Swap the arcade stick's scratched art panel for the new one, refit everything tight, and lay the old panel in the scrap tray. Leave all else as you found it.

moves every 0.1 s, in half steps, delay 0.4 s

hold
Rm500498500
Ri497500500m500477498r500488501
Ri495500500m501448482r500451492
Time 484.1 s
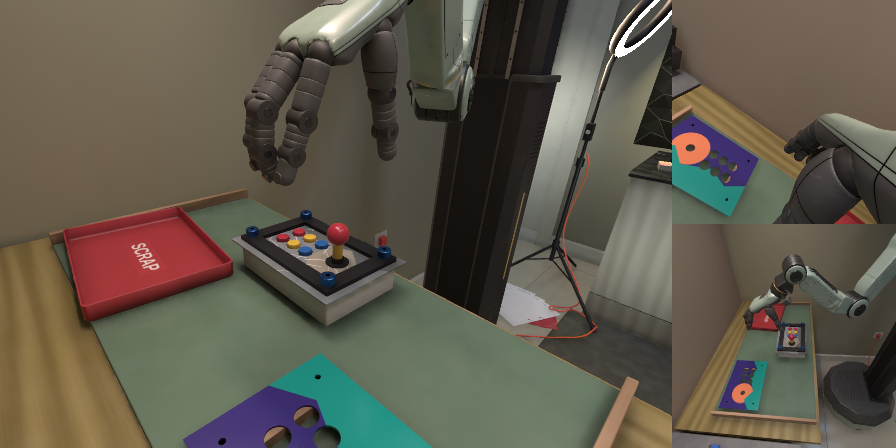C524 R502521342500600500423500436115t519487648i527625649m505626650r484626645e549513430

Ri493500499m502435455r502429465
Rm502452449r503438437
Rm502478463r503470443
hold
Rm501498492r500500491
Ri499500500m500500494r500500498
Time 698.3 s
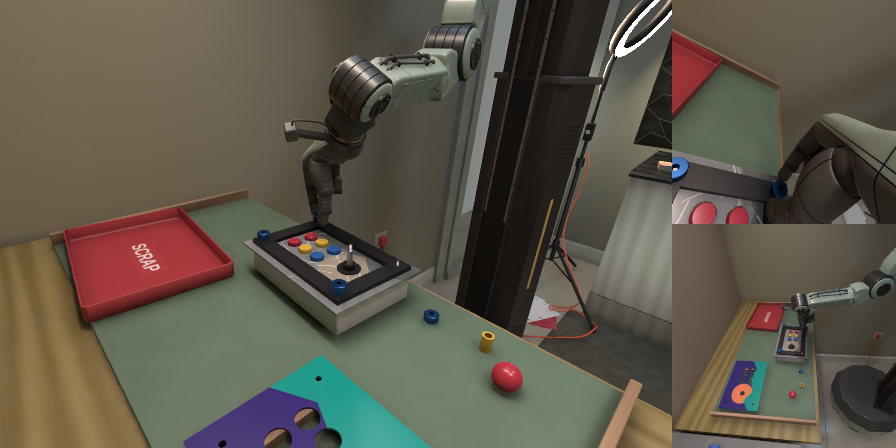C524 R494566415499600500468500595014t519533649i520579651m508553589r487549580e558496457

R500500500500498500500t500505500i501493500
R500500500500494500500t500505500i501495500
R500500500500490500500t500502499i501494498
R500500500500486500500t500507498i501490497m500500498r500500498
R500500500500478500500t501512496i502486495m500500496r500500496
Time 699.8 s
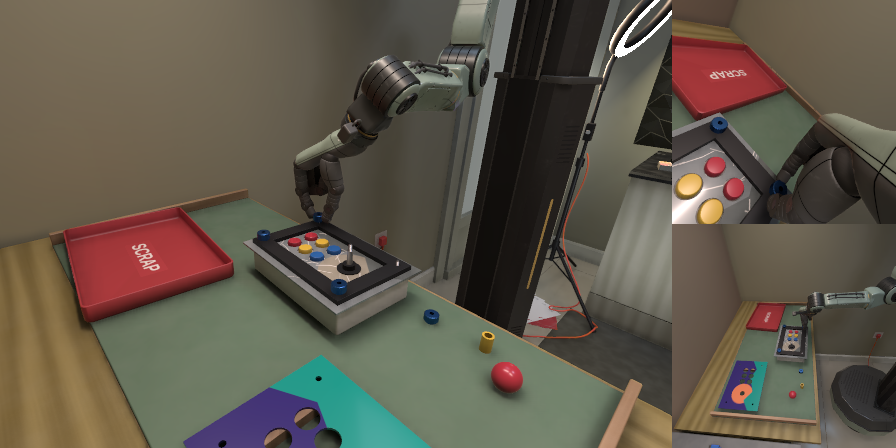C524 R494566415500600501409500542006t520538648i521573650m508553580r487549572e572506475

R502500500498436500500
R502500500498442500500r499502499
R502500500498446500500
R502500500498446500500
R502500500498446498500
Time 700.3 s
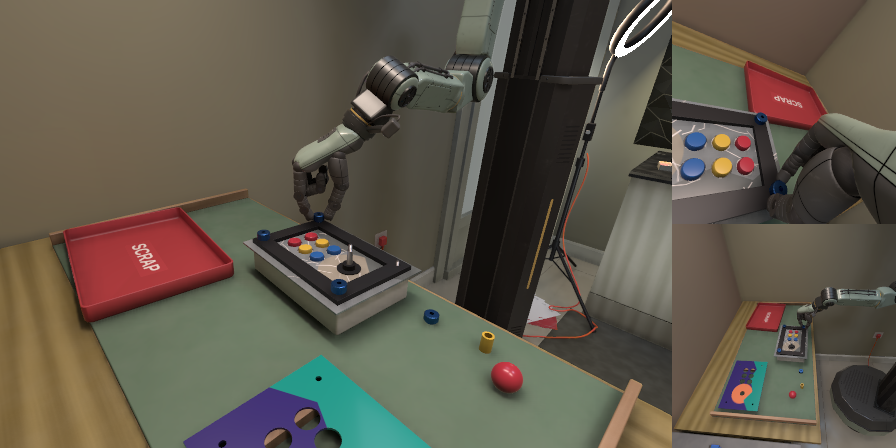C524 R494566415500600501401500486007t520538648i521573650m508554576r487550568e579509489

R502500502500448498500
R502500502500448500500
R502500500498448498500
R502500500498448498500
R502500502500448498500
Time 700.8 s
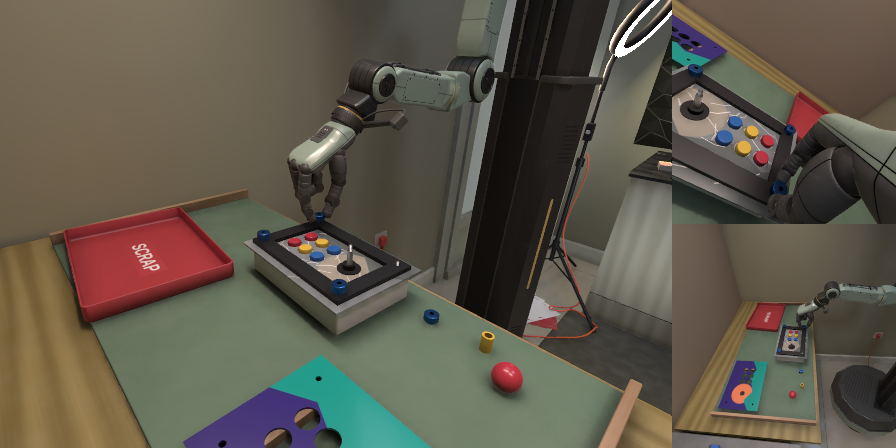C524 R494566415500600500421500439007t519538648i521573650m508554575r486552568e581510493

R502500502500444498500
R502500500500440498500
R500500502500436500500
R500498502500434500500
R500498500502434498500
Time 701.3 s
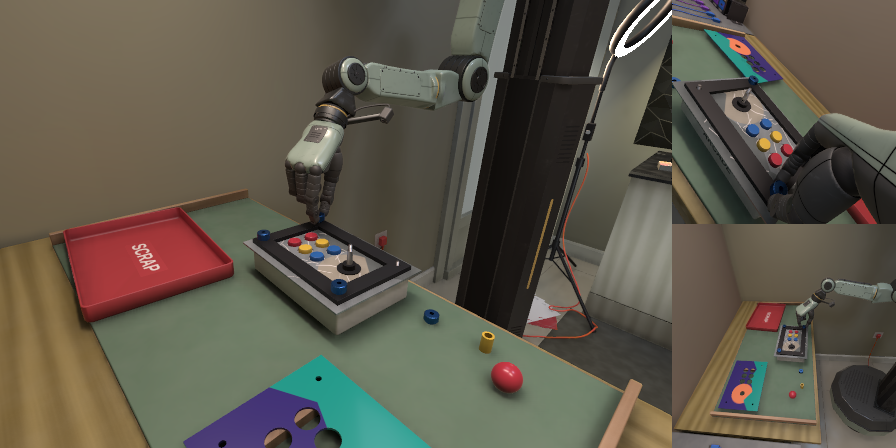C524 R494566415500600500462500408007t519538648i521573650m508554575r486552568e574509491

R500500500502434498500
R500500502500434500500
R500498502500436500500
R500498502502436498500
R500500500502434498500
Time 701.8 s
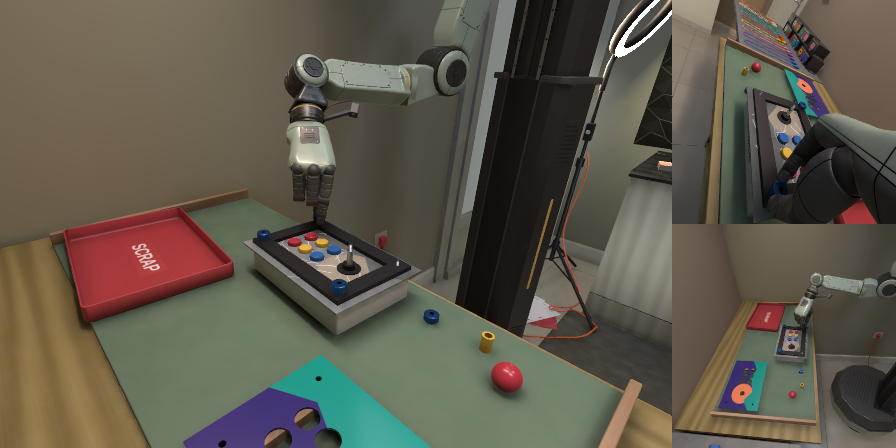C524 R494566415500600500530500404007t519538648i521573650m508554575r486552568e558504483

R500500500500434500500
R500498502500434500500
R500498500502442500500
R500498500502454500500
R500498500500472500500
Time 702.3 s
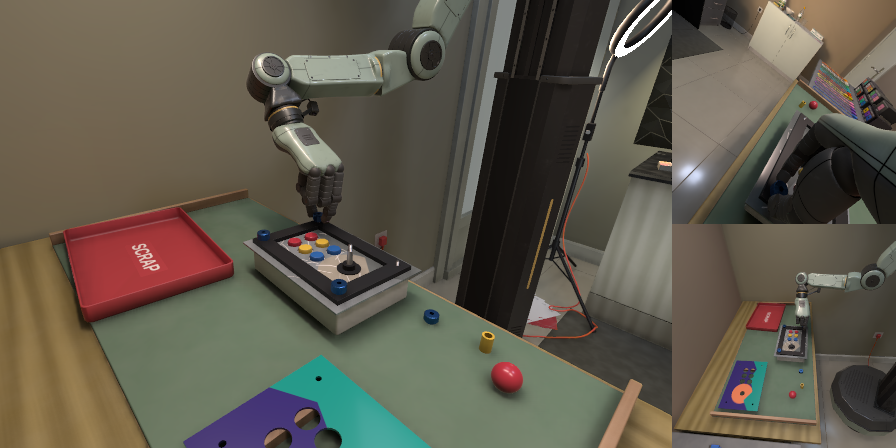C524 R494566415500600499577500436007t519538648i521573650m508554575r486552568e541495473

R500498500500490500500
hold
hold
Rt502509498i502490497
R500500500500504500500t500503499i500497499
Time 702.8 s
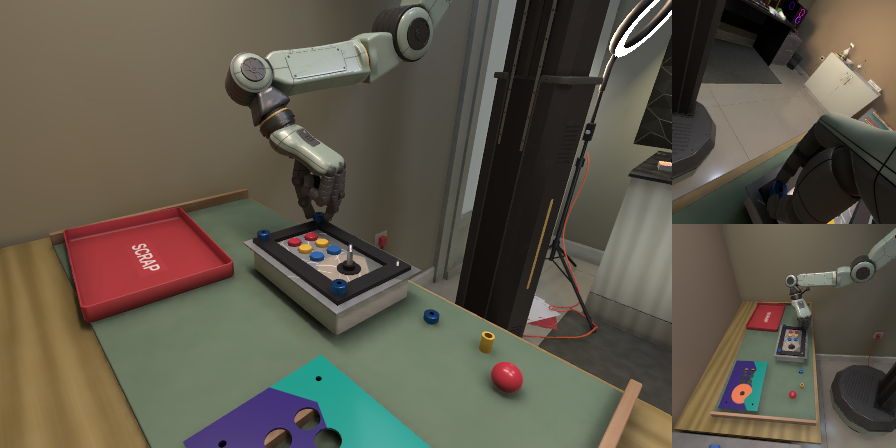C524 R494566415500600500594500467007t519538648i521573650m508554575r486552568e534488465

R500500502500514500500t500499500i500501500
R500498502500524500500
R500500500500542500500t500499500i500501500
R500500500500560500500
R500500502500574502500t501497500i500503500
R500500500500584502500t500496500i499503500
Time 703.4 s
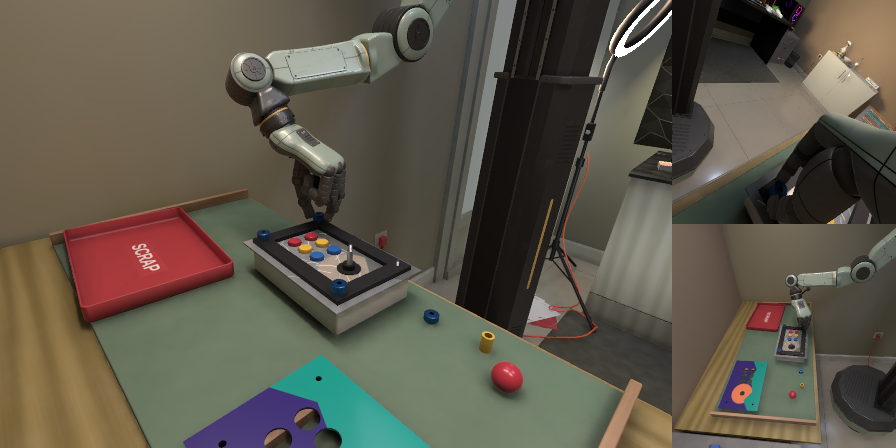C524 R494566415500600500591500458009t519536648i521574651m508554575r486552568e535490467

R502502500498586500500t500498500i499503499
R502502500498582500500i499503500m500500502r500499503
R500500502500580502500i500501500m500496505r501497507
R500500500500574502500m500500507r501497508
R500502500498568502500m499499510r500498508
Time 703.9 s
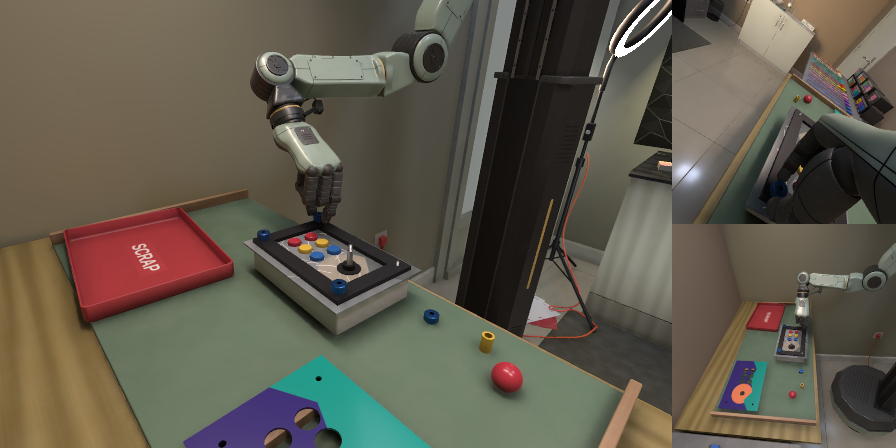C524 R494566415500600501548501412014t519533648i520578651m508554575r486552568e553502481

R500502500500564502500
R500500500500562502500m500500506r500500503
R500500498500556502500r500500502
R500502500500552502500m500500503
R500502500500552502500
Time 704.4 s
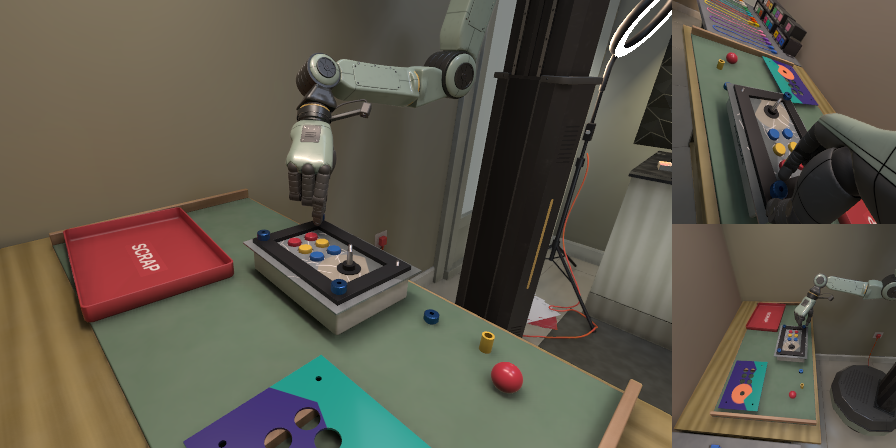C524 R494566415501600500478500403014t519533648i520579650m508552584r486548577e571508489

R502502500500550500500
R500500498500550500500
R500500500502550502500
R500500500502550502500
R500500500500550500500
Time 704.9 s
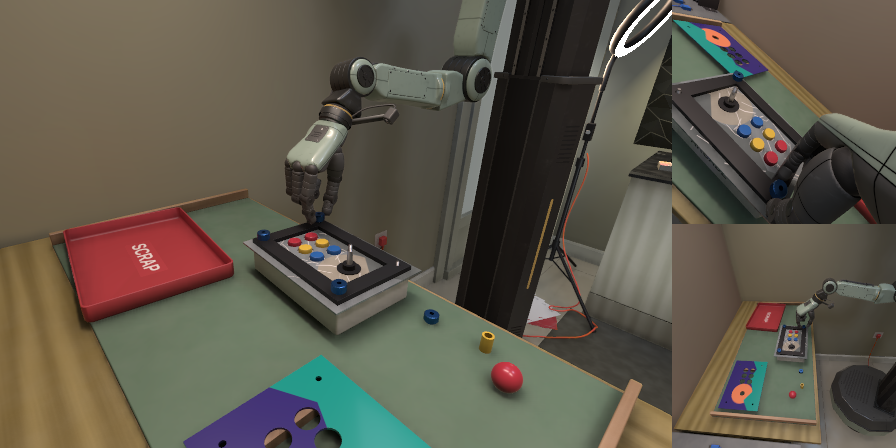C524 R494566415501600499428500431014t519533648i520579650m508552590r486548580e580510493

R500500498500552500500
R500500498500556500500
R500500498500558500500
R500500500500558500500
R500502500502564500500
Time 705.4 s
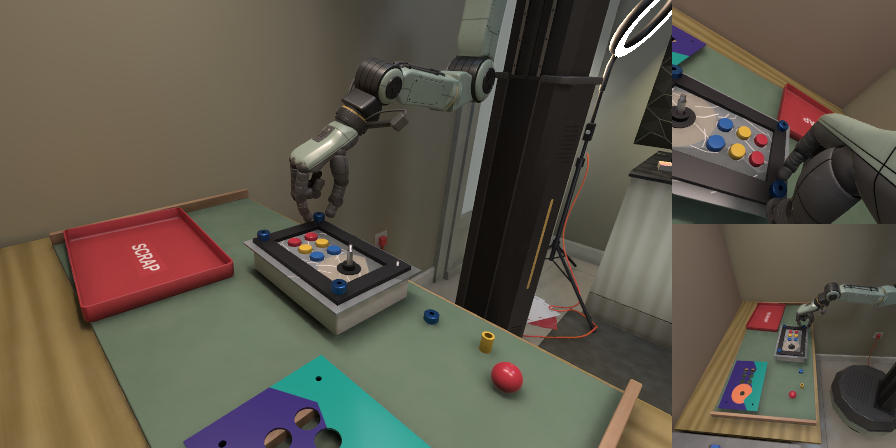C524 R494566415500600500404500473014t519533648i520579650m508552590r486548580e581510491

R500500498502572498500
R500500498500576498500
R500500500502580498500
R500500500502582498500
R500500498502582498500
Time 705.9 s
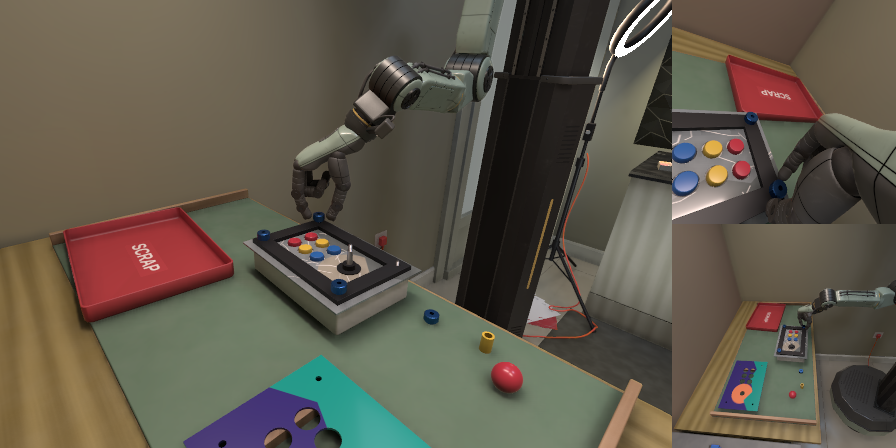C524 R494566415500600499406500534014t519533648i520579650m508552590r486548580e574507480

R500500500502574498500
R500498500500558498500
R500498500500532498500
hold
hold
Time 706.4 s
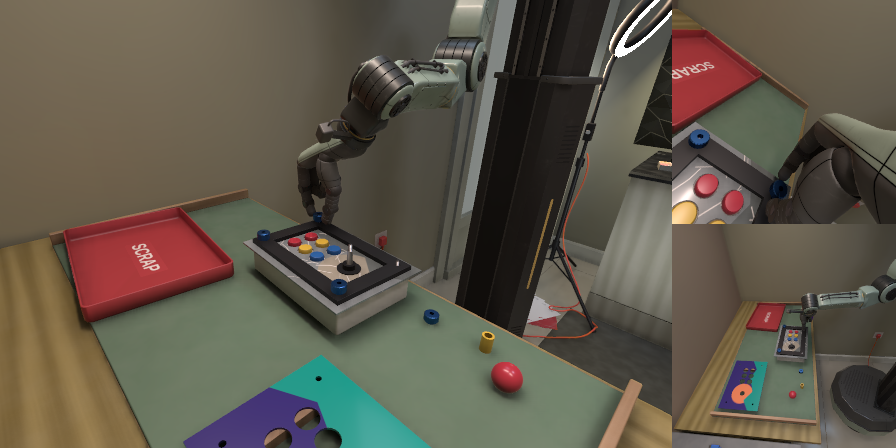C524 R494566415499600500449500586014t519533648i520579650m508552590r486548580e561498460

hold
Rt500502500i500496499
R500502500t501504501i501494500
R500502500500496500500t500504500
R500500502500494500500t500504500i500495500
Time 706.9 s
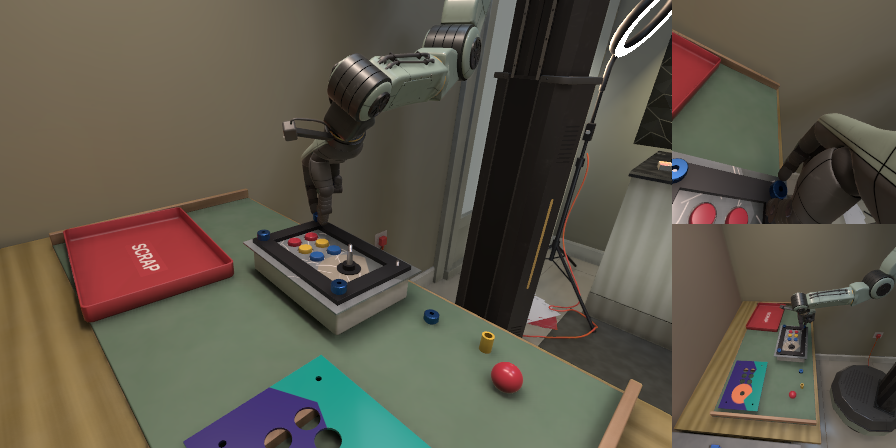C524 R494566415499600500468500595014t519533648i521579650m508552590r486548580e558496457

R502500500500492500500t500505500i500501500
R500500500500488500500t500504499i500495499m500500499
R500500500500478500500t500507498i501491498m500500497r500500497
R502500500500470500500t501510496i502487496m500499496r500500496
R502500500500460500500m500500496
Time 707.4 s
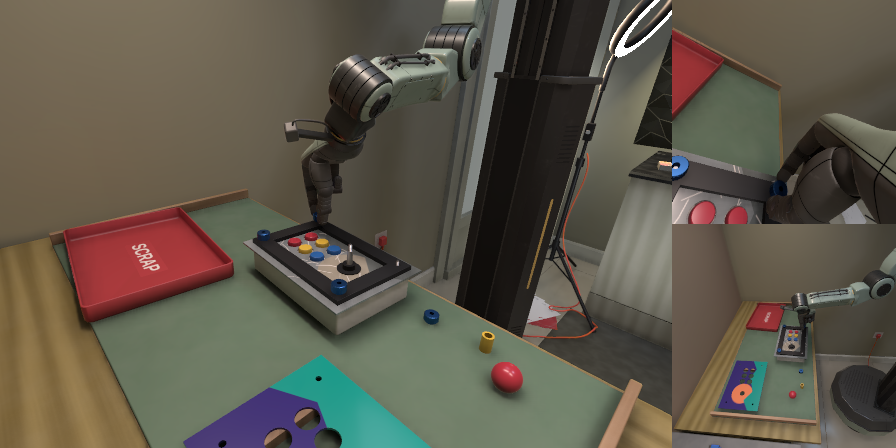C524 R494566415500600500464500593008t520537649i521575651m508552590r486548580e559497457

R500500500500450500500t500511497i502488496m500500496r500500497
R500498500498442500500m500500496r500500497
R502498500498436500500m500500496r500500497
R502500500500434500500m500500496r500501497
R500500500500434502500t499510498m500500496r500501497
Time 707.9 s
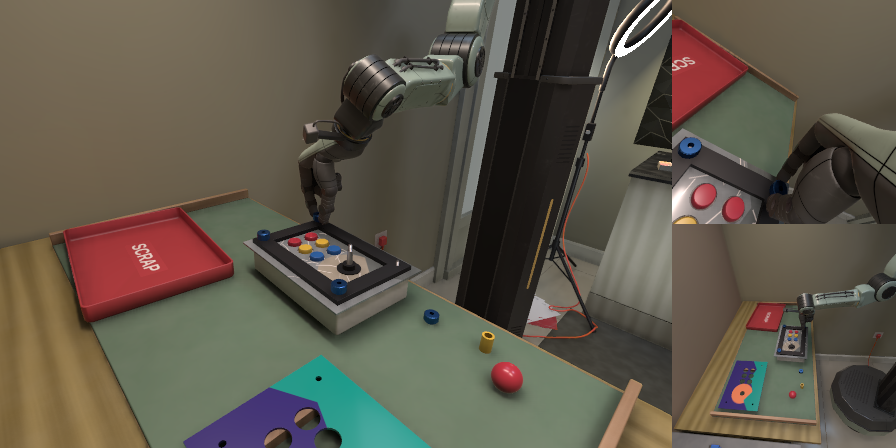C524 R494566415500600501440500580006t521538648i521573650m508552586r486548576e565502465

R500500500498434502500
R502500500498434500500m500500497r500501497
R500500502498436500500
R500500502498436500500m500501498r500501498
R502500502498440500500
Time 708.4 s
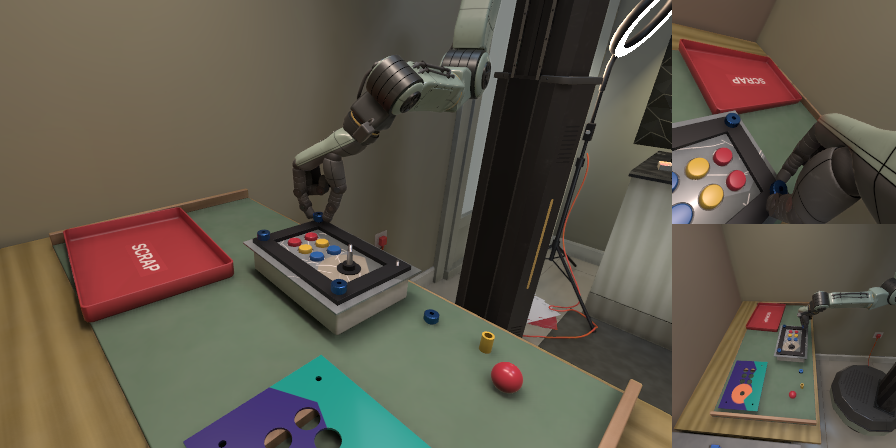C524 R494566415500600501403500524006t520538649i521573650m508552579r486549571e575508481

R502500502498444500500m500502499r500501499
R500500502498446500500
R500502500498448500500
R500502500498448500500
R500500502500448498500
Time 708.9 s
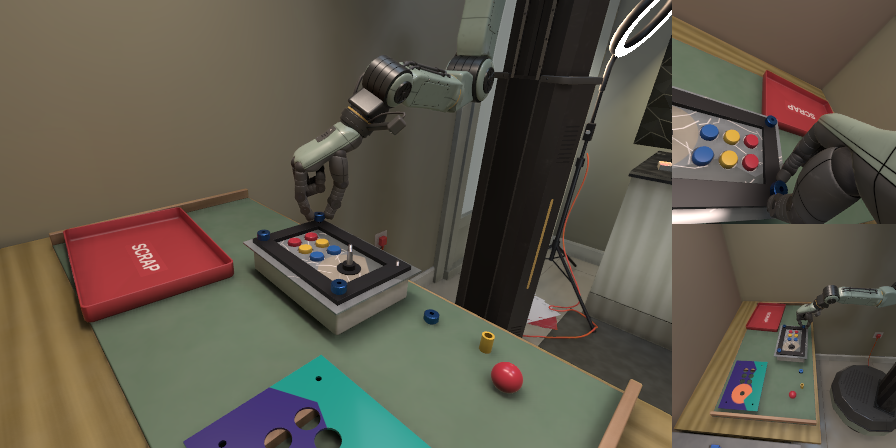C524 R494566415500600500406500465007t519538649i521574650m508553577r486551568e581510492

R500500502500450498500
R500500500498448498500
R500500500498446498500
R500500502500444500500
R500500502500440500500
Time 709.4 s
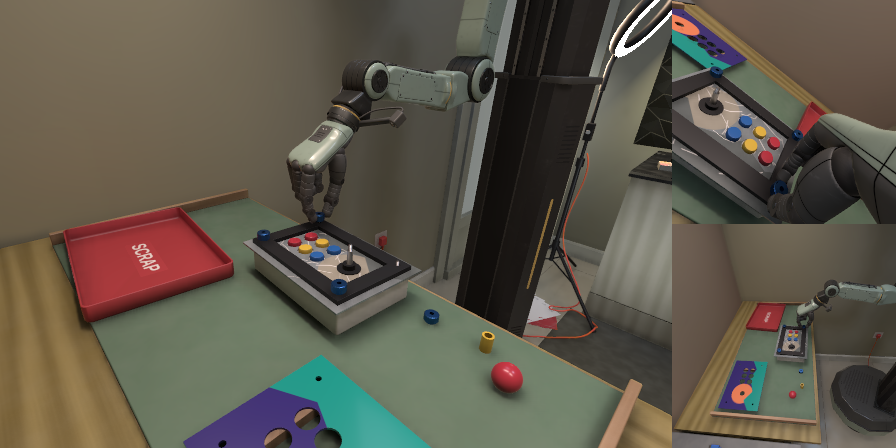C524 R494566415500600500435500424007t519538649i521574650m508554576r486551568e579510493

R500500500500438498500
R498500500500436498500
R498500500500434498500
R498498500500434498500
R500498500502434498500
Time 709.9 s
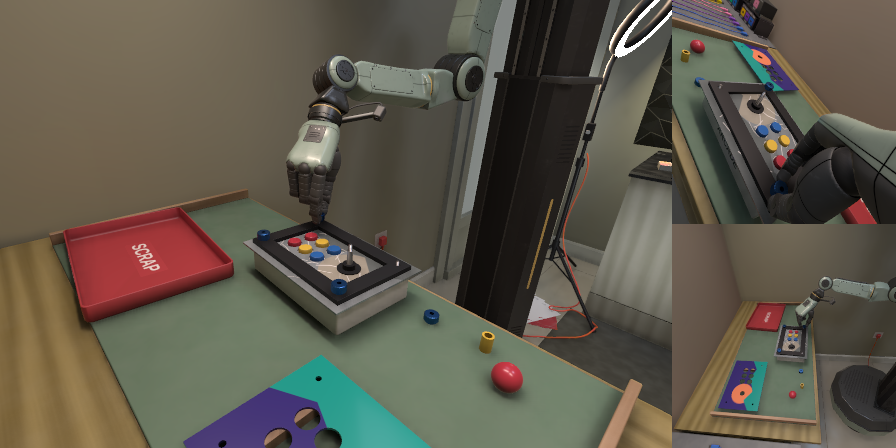C524 R494566415499600500485500401007t519538649i521574650m508554576r486551568e569508488

R500498500502434498500
R498496500502434498500t502511497
R498496500500434500500
R500498500500434500500
R500498500502434498500
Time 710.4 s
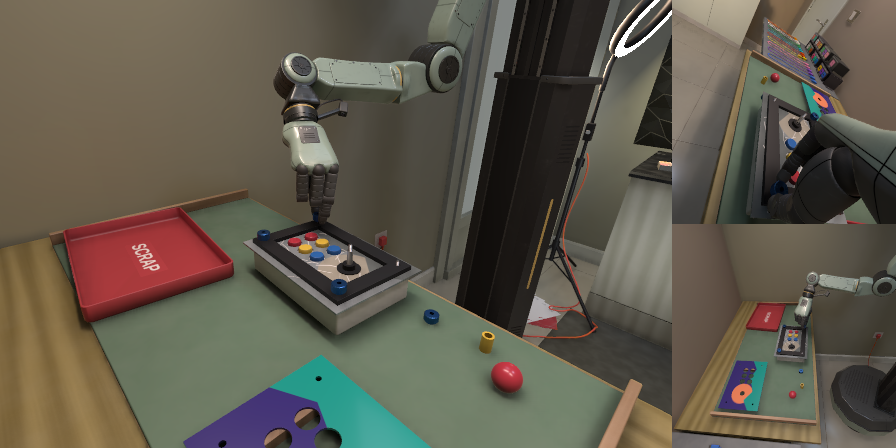C524 R494566415500600500547500412007t519538649i521574650m508554576r486551568e551501480

R500496500502442498500
R500496500502454500500
R500496500502470500500
R500492500
R502492500t501509497i501490497
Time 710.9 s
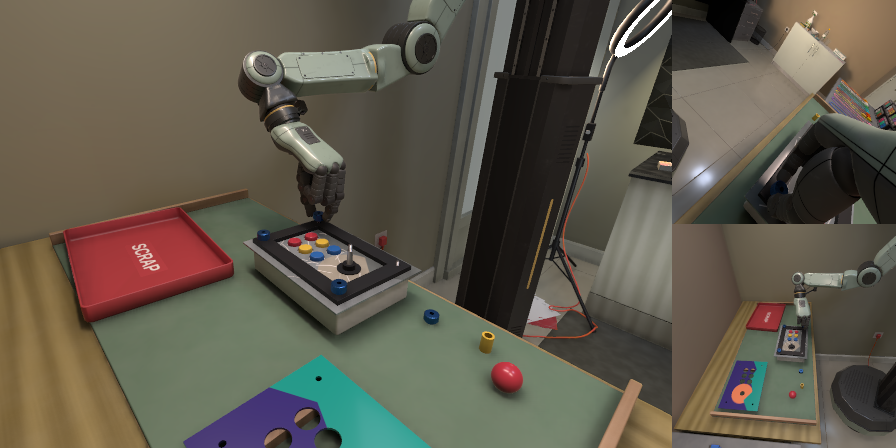C524 R494565415500600499587499451007t519538649i521574650m508554576r486551568e536491468

R500492500t501506498i501493498
Rt501505499i501494499m500499502r500500502
Rm500499503r500499502
Rm500499503r500499503
Rm500500503
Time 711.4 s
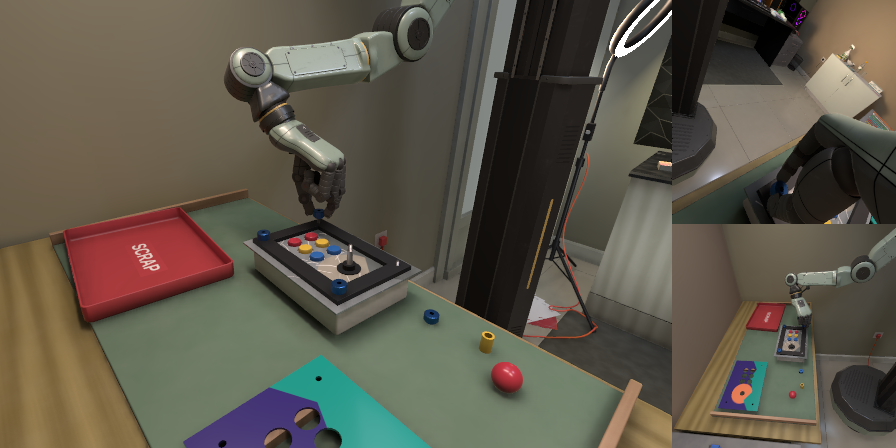C524 R494564415500600500594500467007t519538649i521574650m508554576r486551568e534488465

hold
R502492500
R502480498500504500500
R508472492500510500500
R517468481500516500500
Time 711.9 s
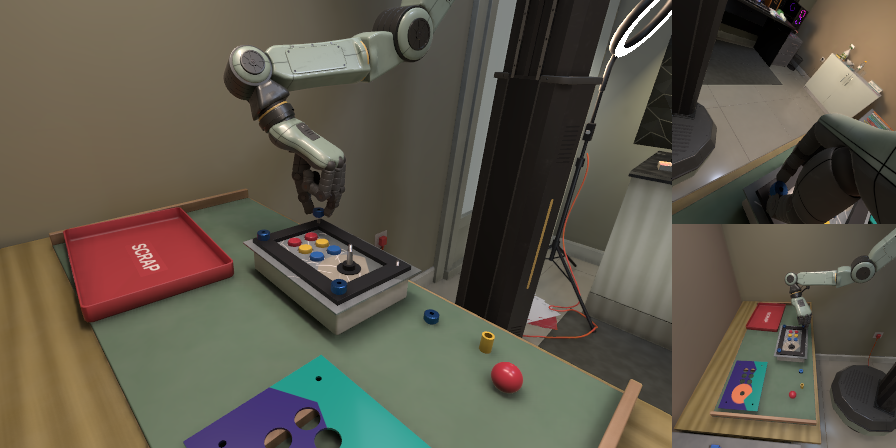C524 R494564415500600500594500467008t519537649i521574651m508553580r486550571e534488465

R536472459500530500500
R557480432500548500500t501507498
R569488417500560500500t501508498i501492498m500500499
R571496417500566500500t501509498i501491498m500500498r500500499
R569500419498566500500t501510498i501489497m500500497r500501498
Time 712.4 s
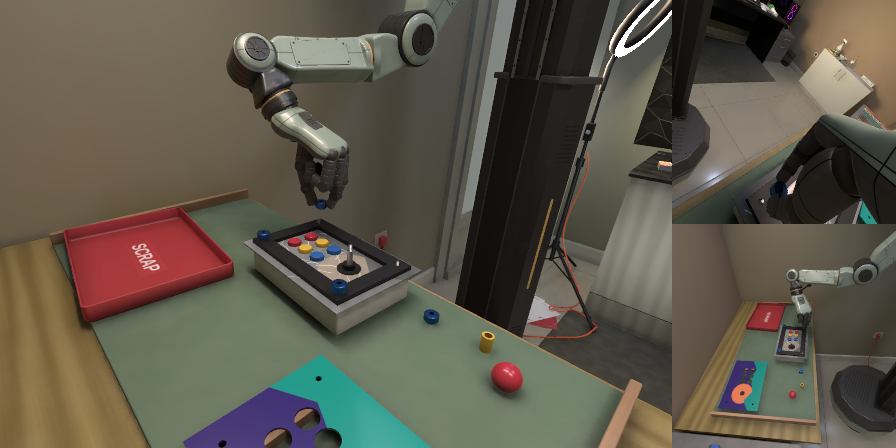C524 R498556410500600500589500454008t519537649i521574651m508553580r486550571e540492467

R563500426498566500500t501511497m500500497r500501497
R559500430498564500500i502488496
R554500436496560500500m500501498
R550500440496556500500
R548502442498554500500i501490497
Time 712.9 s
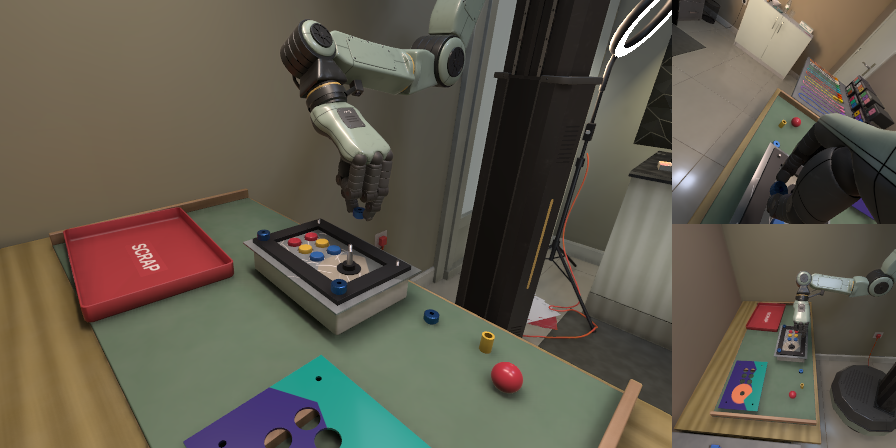C524 R517555388500600502546501411007t519538649i521573651m508553578r486551569e560502472

R546504446498550502500
R542504448498546502500
R542506450498546502500
R538520455498546502500
R534536459498544500500
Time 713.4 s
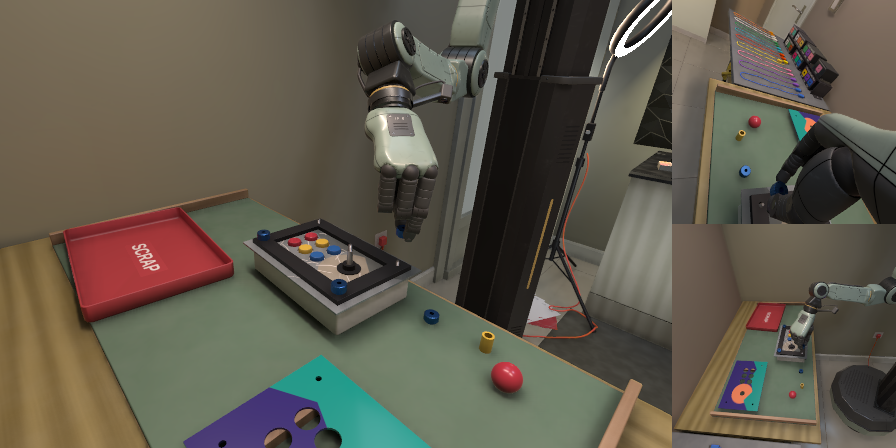C524 R530555373501600501499501400007t519537649i521573650m508554576r486551568e573506475

R533544461498542500500
R525556469500542502500
R517570477500544502500
R512574488498540500500
R506568494498534500500
